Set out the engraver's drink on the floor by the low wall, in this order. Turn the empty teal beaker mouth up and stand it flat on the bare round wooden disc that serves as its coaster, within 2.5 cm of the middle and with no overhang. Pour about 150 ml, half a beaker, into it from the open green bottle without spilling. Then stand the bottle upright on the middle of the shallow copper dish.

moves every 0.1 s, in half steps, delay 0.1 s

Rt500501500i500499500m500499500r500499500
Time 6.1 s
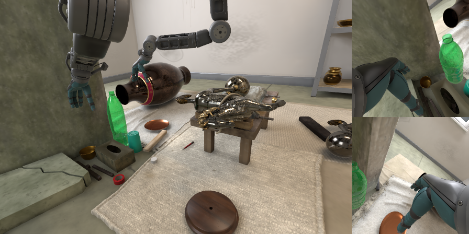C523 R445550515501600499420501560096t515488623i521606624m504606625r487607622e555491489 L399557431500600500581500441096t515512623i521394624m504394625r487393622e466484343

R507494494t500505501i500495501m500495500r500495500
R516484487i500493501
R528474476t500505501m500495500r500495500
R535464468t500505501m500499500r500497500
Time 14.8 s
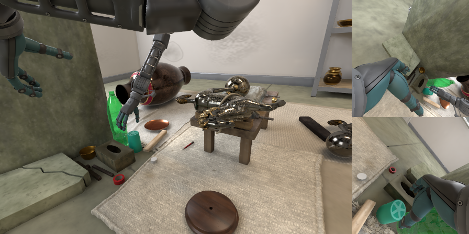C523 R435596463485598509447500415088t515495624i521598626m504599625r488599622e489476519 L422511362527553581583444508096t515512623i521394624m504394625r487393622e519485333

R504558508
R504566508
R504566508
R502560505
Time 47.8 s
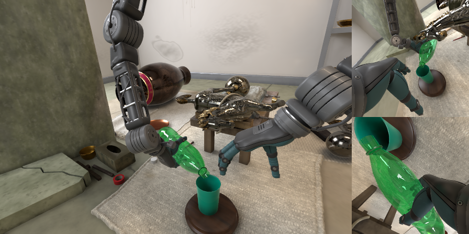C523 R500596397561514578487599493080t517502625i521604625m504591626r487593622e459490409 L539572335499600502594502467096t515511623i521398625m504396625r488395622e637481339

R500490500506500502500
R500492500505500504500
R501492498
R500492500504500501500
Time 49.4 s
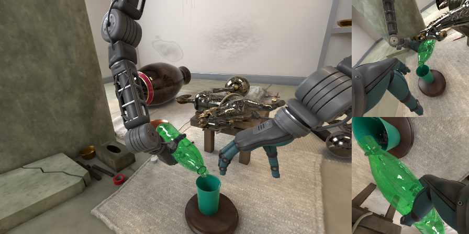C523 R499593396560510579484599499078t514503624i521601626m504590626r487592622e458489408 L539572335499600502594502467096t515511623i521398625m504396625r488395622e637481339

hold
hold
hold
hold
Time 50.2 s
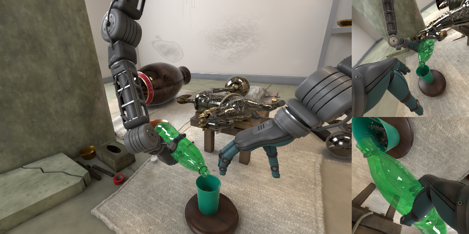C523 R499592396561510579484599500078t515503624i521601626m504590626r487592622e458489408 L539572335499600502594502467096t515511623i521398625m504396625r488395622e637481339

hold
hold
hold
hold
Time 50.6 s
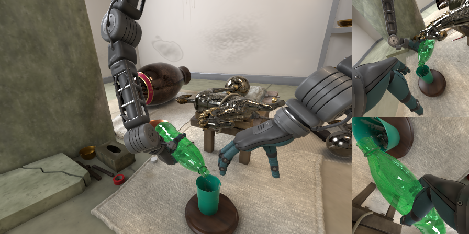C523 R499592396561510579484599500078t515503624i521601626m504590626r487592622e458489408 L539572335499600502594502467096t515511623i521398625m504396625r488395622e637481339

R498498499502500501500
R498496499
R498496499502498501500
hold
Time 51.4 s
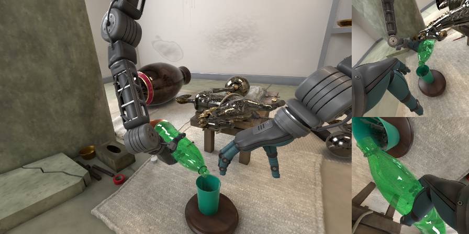C523 R499592396560509580484599502078t515503624i521601626m504590626r487592622e458489407 L539572335499600502594502467096t515511623i521398625m504396625r488395622e637481339

R501496498501502503500
hold
R500496500
hold
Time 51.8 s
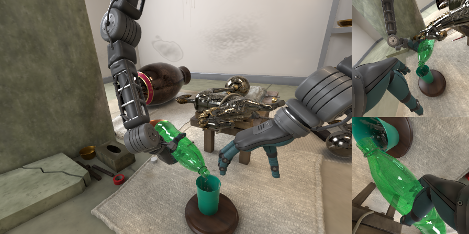C523 R499591395561509579483598502078t515503624i521601626m504590626r487592622e457489407 L539572335499600502594502467096t515511623i521398625m504396625r488395622e637481339

hold
hold
hold
hold
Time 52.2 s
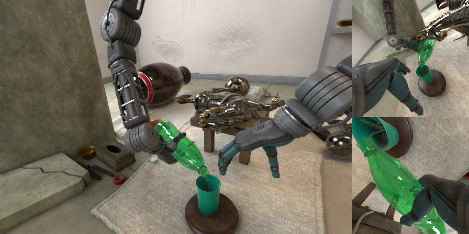C523 R499591396561509579483598502078t515503624i521601626m504590626r487592622e457489408 L539572335499600502594502467096t515511623i521398625m504396625r488395622e637481339

R501498498502500501500
hold
hold
hold
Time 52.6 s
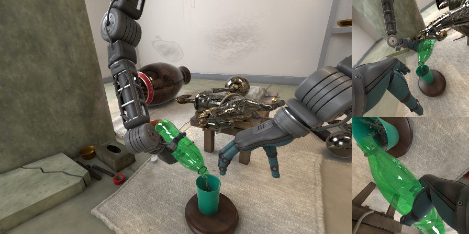C523 R499591395561508579482598503078t515502624i521601626m504590626r487592622e458489407 L539572335499600502594502467096t515511623i521398625m504396625r488395622e637481339

hold
hold
R498498499
R498496499502498501500
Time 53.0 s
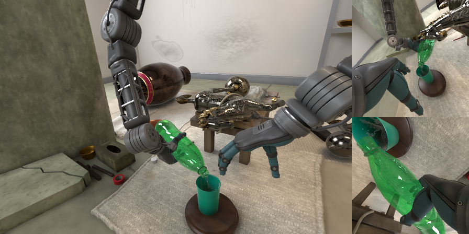C523 R499591395561508579482598503078t515502624i521601626m504590626r487592622e458489407 L539572335499600502594502467096t515511623i521398625m504396625r488395622e637481339

hold
R500496500
hold
hold
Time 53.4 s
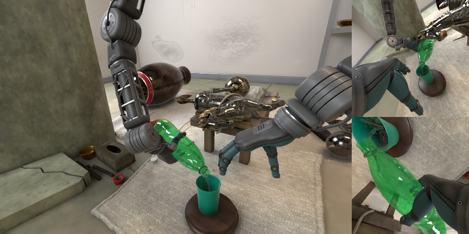C523 R499590395560508580482598504078t515502624i521601626m504590626r487592622e458489407 L539572335499600502594502467096t515511623i521398625m504396625r488395622e637481339

hold
hold
hold
hold
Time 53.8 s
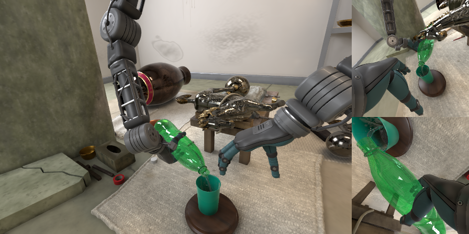C523 R499590395560508580482598504078t515502624i521601626m504590626r487592622e457489407 L539572335499600502594502467096t515511623i521398625m504396625r488395622e637481339

hold
R500498500502500501500
hold
R501498498
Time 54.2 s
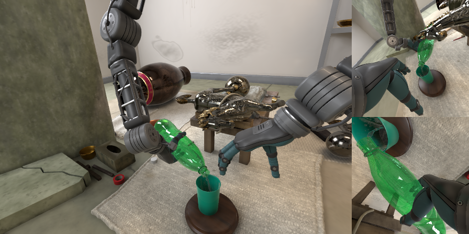C523 R499590396560507580482598504078t515502624i521601626m504590626r487592622e458489407 L539572335499600502594502467096t515511623i521398625m504396625r488395622e637481339

hold
hold
hold
hold
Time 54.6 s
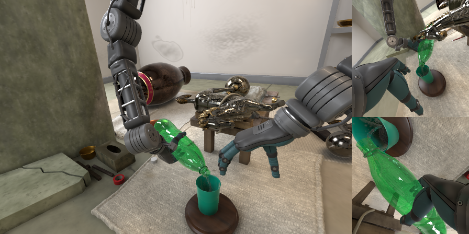C523 R499590395560507580482598505078t515502624i521601626m504590626r487592622e458489407 L539572335499600502594502467096t515511623i521398625m504396625r488395622e637481339

hold
R500500500500502500500
R500498500
hold
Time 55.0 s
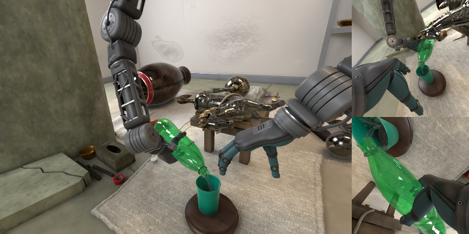C523 R499590395560507579482598505078t515502624i521601626m504590626r487592622e458489407 L539572335499600502594502467096t515511623i521398625m504396625r488395622e637481339

hold
hold
hold
hold
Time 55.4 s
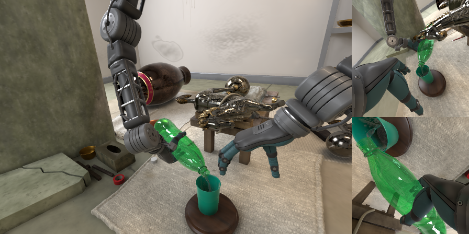C523 R499590395561507579482598505078t515502624i521601626m504590626r487592622e458489407 L539572335499600502594502467096t515511623i521398625m504396625r488395622e637481339

hold
R498498499
R499496497501500503500
hold
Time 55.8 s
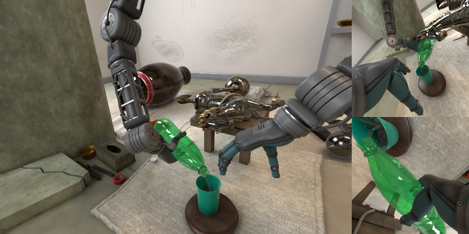C523 R499590395561507579482598505078t515502624i521601626m504590626r487592622e457489407 L539572335499600502594502467096t515511623i521398625m504396625r488395622e637481339

hold
hold
hold
hold
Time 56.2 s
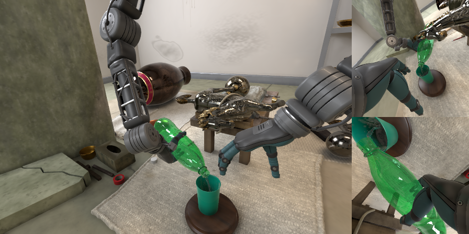C523 R499589395561507579481598506078t515502624i521601626m504590626r487592622e457488407 L539572335499600502594502467096t515511623i521398625m504396625r488395622e637481339

R500498500
R502498501500498500500
R502496501502498501500
hold
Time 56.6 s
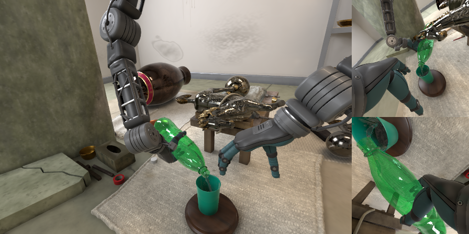C523 R499589395560507580481598506078t515502624i521601626m504590626r487592622e457488407 L539572335499600502594502467096t515511623i521398625m504396625r488395622e637481339

hold
hold
hold
hold
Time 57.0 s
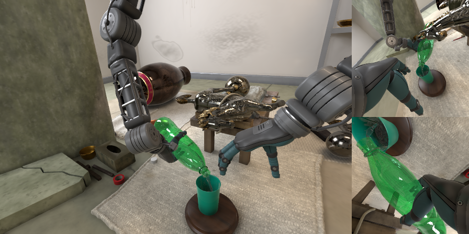C523 R499589395560506580480598507078t515502624i521601626m504590626r487592622e458488406 L539572335499600502594502467096t515511623i521398625m504396625r488395622e637481339

R498500499
R498500499499500497500
R498500499
hold
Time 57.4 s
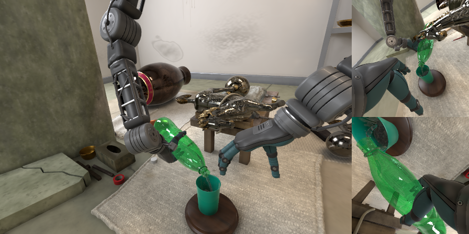C523 R499589395560506580481598507078t515502624i521601626m504590626r487592622e458488406 L539572335499600502594502467096t515511623i521398625m504396625r488395622e637481339

hold
hold
hold
Re505504508
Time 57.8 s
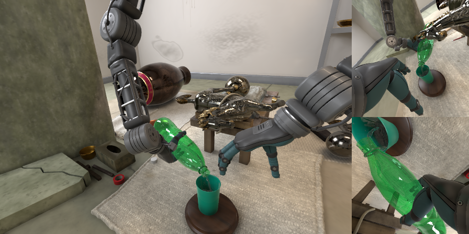C523 R499589395560506580482598507078t515502624i521601626m504590626r487592622e458489406 L539572335499600502594502467096t515511623i521398625m504396625r488395622e637481339

Re513508516
R500500500e518512521
Re518512521
R498500499499500502500e518512520
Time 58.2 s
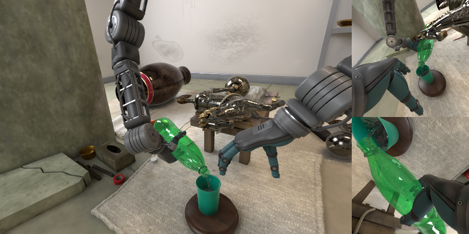C523 R499589395560506580482598507078t515502624i521601626m504590626r487592622e460490409 L539572335499600502594502467096t515511623i521398625m504396625r488395622e637480339

Re519510518
hold
R500500500499502502500
hold
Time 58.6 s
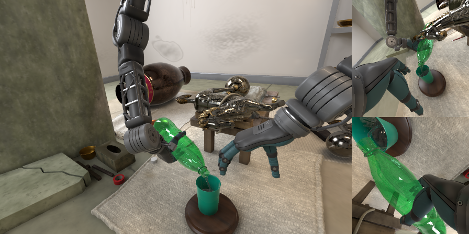C523 R499589395560506580481598507078t515502624i521601626m504590626r487592622e463492412 L539572335499600502594502467096t515511623i521398625m504396625r488395622e637480339

hold
hold
hold
hold
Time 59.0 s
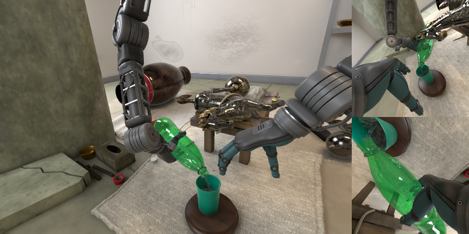C523 R499589395561507579480598507078t515502624i521601626m504590626r487592622e463492412 L539572335499600502594502467096t515511623i521398625m504396625r488395622e637480339

R500502500498500499500
R499514502489500494500
R499528504478500490500
R498538506471500487500
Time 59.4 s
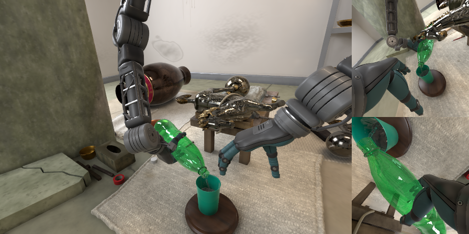C523 R499591395561509579483598502078t515502624i521601626m504590626r487592622e463492413 L539572335499600502594502467096t515511623i521398625m504396625r488395622e637480339

R499542504467500486500
R497536501466500483500
R497524497466500483500
R490494498470504484500
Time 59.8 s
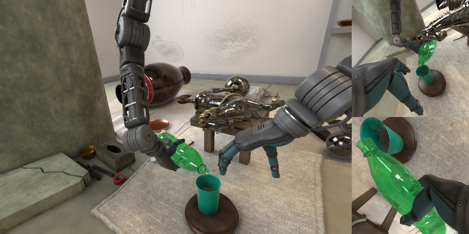C523 R499599396562519576494598480078t515502624i521601626m504590626r487592622e464493416 L539572335499600502594502467096t515511623i521398625m504396625r488395622e637480339

R484462496477512487500
R474448484482524491500
R471454468487532495500
R472464453489536496500
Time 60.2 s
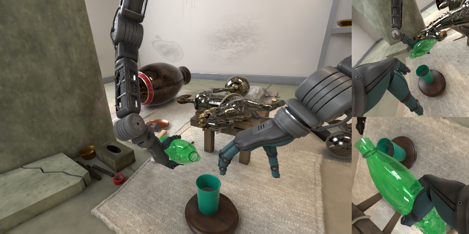C523 R496593393571526565498593464078t513502624i521601626m504590626r487593622e457490429 L539572335499600502594502467096t515511623i521398625m504396625r488395622e637480339

R475472446491536497500
R476478449491536497500
R474482454488538498500
R472484462487538500500
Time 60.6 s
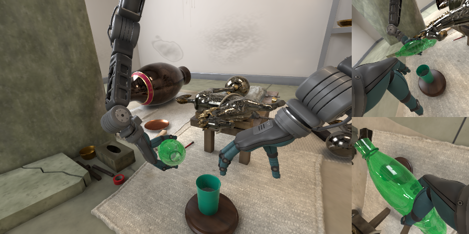C523 R491588382586529543491590458078t513502624i521601626m504590626r487593622e453488435 L539572334499600502594502467096t515511623i521398625m504396625r488395622e637480339

R471484464487536500500
R472482466487536500500
R471482468487536501500
R472480472486536503500
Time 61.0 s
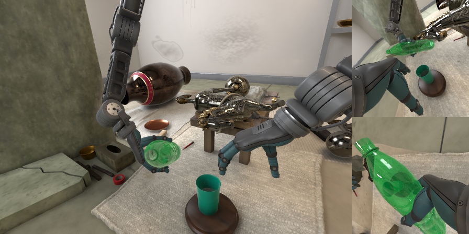C523 R486585373593532516479585453078t513502624i521601626m504590626r487593622e453487442 L539572335499600502594502467096t515511623i521398625m504396625r488395622e637480339

R470480478485534505500
R468480484485534505500
R469478486485534507500
R468476488485534507500
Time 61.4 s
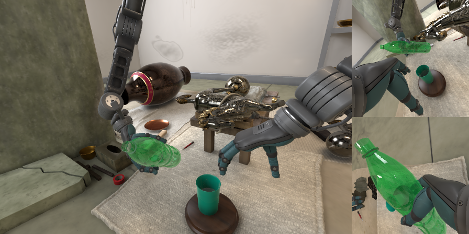C523 R480581368593536490464579450078t513502624i521601626m504590626r487593622e454485451 L539572335499600502594502467096t515511623i521398625m504396625r488395622e637480339

R469474491484534509500
R470474495484534509500e510482547
R470474500483532511500
R467472503484532513500
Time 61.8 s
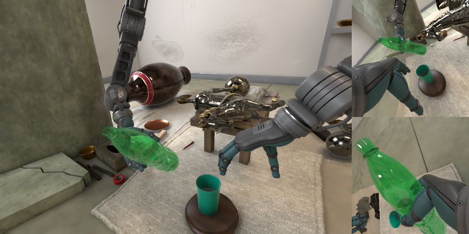C523 R474576365586539467449571451078t513502624i521601626m504590626r487593622e456482461 L539572335499600502594502467096t515511623i521398625m504396625r488395622e637480339

R468470505484532513500
R467468507484530515500e533486544
R469470510486530516500e540488542
R469468510485530518500e549490540
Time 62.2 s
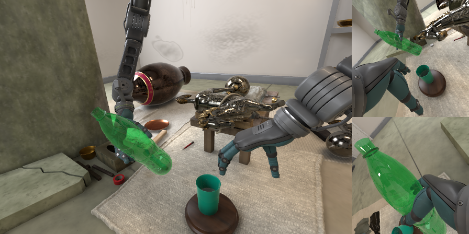C523 R466570365570542443431557457078t513502624i521601626m504590626r487593622e461478470 L539572335499600502594502467096t515511623i521398625m504396625r488395622e637481339

R470468512487530519500
R469468514486530520500
R470466512487530523500
R468466512487528523500
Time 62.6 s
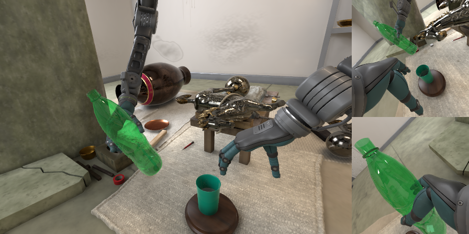C523 R459564367551544426415543468078t513502624i521601626m504590626r487593622e469475477 L539572335499600502594502467096t515511623i521398625m504396625r488395622e637481339

R472468513489528524500e568498517
R472468511491526524500e567500510
R474470512491528524500t502518500i500491502m500494499e569502504
R476470506493526525500e551504500
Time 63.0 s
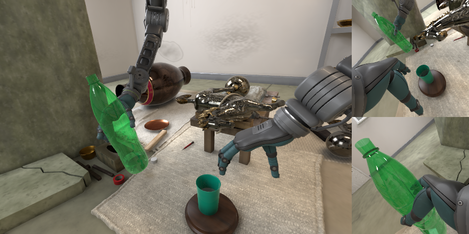C523 R453557369528545415405525482078t513502624i521600626m504590625r487593622e482475481 L539572335499600502594502467096t515511623i521398625m504396625r488395622e637481339

R475472504495526526500
R478476501495522524500
R484478498497518520500
R489484496496514516500
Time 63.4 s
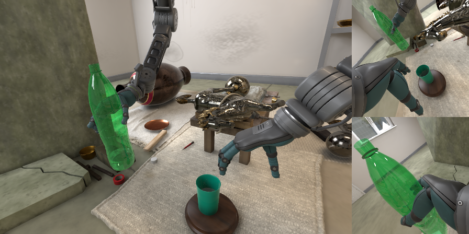C523 R448552369507544411400509497077t513502624i521599626m504589625r487592622e491476480 L539572335499600502594502467096t515511623i521398625m504396625r488395622e637481339

R491488497498512512500
Ri500494501
hold
hold
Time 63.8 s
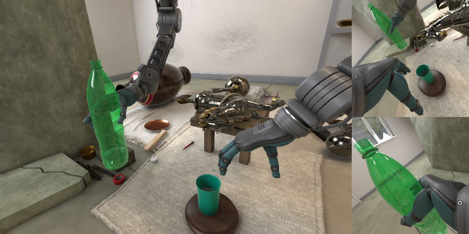C523 R446550369496543410400500504077t513502624i521599626m504589625r487592622e496477478 L539572335499600502594502467096t515511623i521398625m504396625r488395622e637481339

hold
Rt501517501
hold
Rt502516501i499495501m501496500
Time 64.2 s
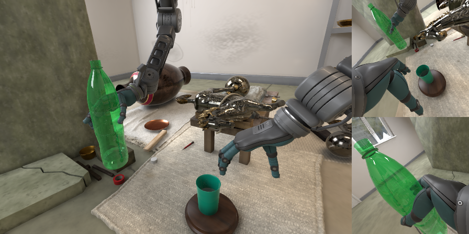C523 R446550369496543410400501504077t513501624i521599626m504589625r487592622e495477478 L539572335499600502594502467096t515511623i521398625m504396625r488395622e637481339

Ri499496501
Rm500497500
Rt502516501
B500499498
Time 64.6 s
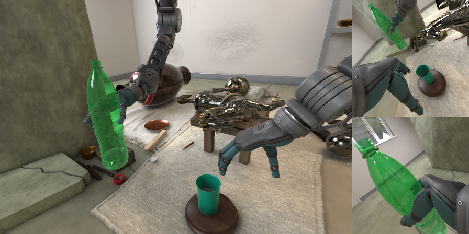C523 R446550369496543410400501504078t513501624i521599626m504589625r487592622e495477478 L539572335499600502594502467096t515511623i521398625m504396625r488395622e637481339

B500498492
B500496482
B499493472
B499490462
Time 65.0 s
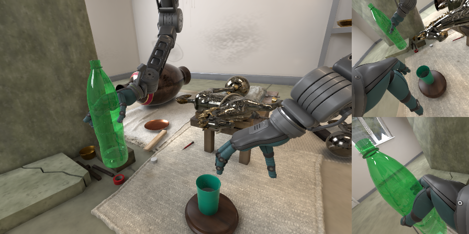C523 R444550372494543410400501507078t513501624i520600626m504590625r487592622e497477480 L536572335499600502593502464096t515511623i521398625m504396625r488395622e636481338

R497498503502500501500t501515501i501495501 B500487454
B500485445
B500483438
Ri500496501 B502481431
